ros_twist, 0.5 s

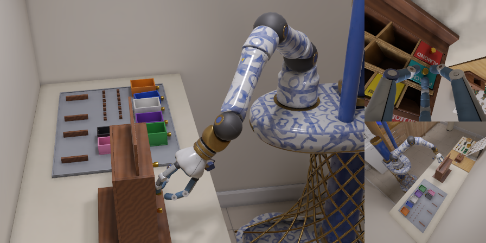R 568 456 960, 70 1 -72, -3 100 0, 23, tips 0 -20 146, 17 10 146, -16 9 146. Base. Camera 634 1663 1871, -9 -86 -50, -99 12 -3

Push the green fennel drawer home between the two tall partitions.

twist: {linear: {x: -0.065, y: -0.034, z: -0.008}, angular: {x: -0.01, y: 0.07, z: 0.00}}
gripper: {position: 0.024}
thumb: {thumb_x: 0.000, thumb_y: 0.000, thumb_z: 0.000}
index: {index_x: 0.000, index_y: 0.000, index_z: 0.000}
middle: {middle_x: 0.000, middle_y: 0.000, middle_z: 0.000}
cmd_vel: {linear: {x: 0.000, y: 0.000}, angular: {z: 0.000}}
